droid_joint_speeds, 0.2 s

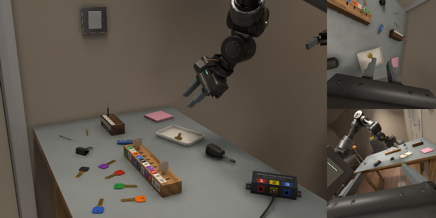R joints 75 30 -58 85 -57 46 -113, 535 -34 269, -31 93 -19, 94 27 -20, 110. L joints -44 135 23 120 -52 -29 63, 552 481 144, 56 36 -75, 82 -10 57, 30. Torso joints 702. Camera -319 1002 452, 85 -43 -32, -45 -89 0

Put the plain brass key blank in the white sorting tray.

done
